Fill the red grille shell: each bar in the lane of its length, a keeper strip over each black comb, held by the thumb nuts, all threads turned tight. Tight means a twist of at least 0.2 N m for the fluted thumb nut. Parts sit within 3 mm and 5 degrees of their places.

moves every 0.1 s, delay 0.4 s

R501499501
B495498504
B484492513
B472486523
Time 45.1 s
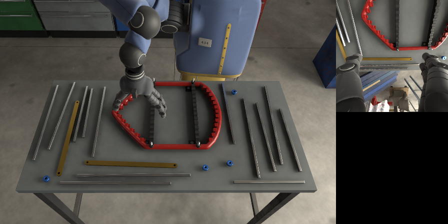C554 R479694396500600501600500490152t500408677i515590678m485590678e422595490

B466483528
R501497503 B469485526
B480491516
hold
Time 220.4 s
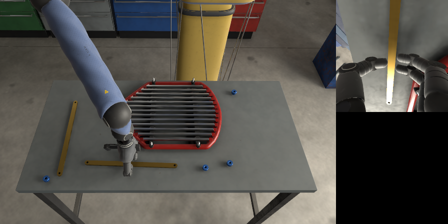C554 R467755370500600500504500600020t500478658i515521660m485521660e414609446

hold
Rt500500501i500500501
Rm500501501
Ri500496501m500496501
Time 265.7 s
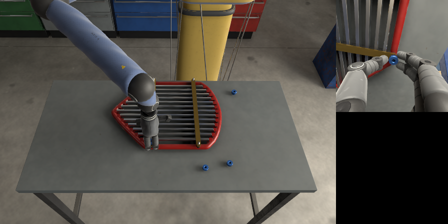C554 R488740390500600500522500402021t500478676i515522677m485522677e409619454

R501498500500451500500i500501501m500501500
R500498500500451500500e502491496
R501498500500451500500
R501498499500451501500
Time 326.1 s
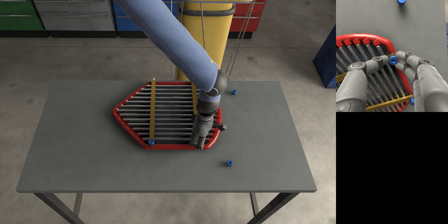C554 R539740390500600500454500411017t500479676i515519678m485520678e469574415

R501499500500551500500t500521490i500482493m500479492
R501499500500553500500t500524488i500481492m500479491
R501498500500553500500
R501498501500552500500t500523489i500483493m500480492
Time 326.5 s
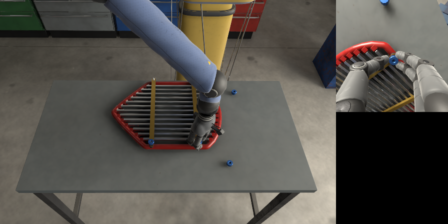C554 R540740390500600500425500434015t500482676i515518678m485520678e464580416

R501498501500552500500t500522490i500484494m500481493e490520505
R500498501500553500500
R500498501500553500500t500521490i500485494
R500498501500553500500t500521490m500483493
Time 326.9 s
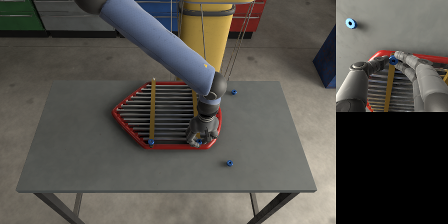C554 R540740389500600500400500504011t500483676i515515677m485518677e457590418

R500498502500553500500e493518505
R500498502500552500500t500520491i500487495m500484494
R501498502500552500500
R501498502500550500500e497511503
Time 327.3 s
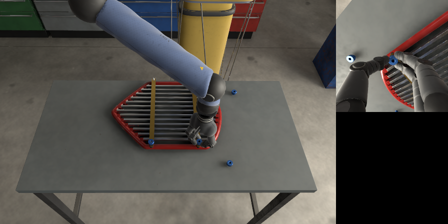C554 R539740388500600500431500572011t500482676i515515677m485518678e452598421

R501498502500547500500t500519491
R501498502500545501500e498511503
R501498502500547500500
R501498502500549500500e496515505
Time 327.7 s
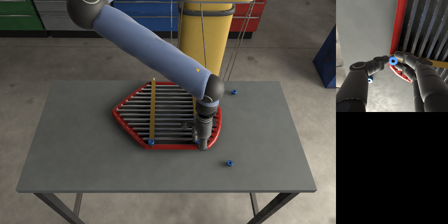C554 R539740388500600500500500600011t500482676i515515677m485517678e449606423

R501498502500550500500i500488495m500485494
R501498502499551500500
R501498502499551500500e497515505
R501498502500550500500
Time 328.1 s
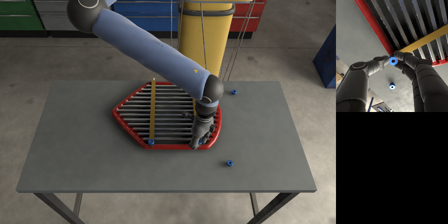C554 R538740388500600500563500578011t500482676i515515677m485518678e447610425

R502498502500550500500
R502498502500550500500
R502498502500550500500e499512504
R502498502500550500500
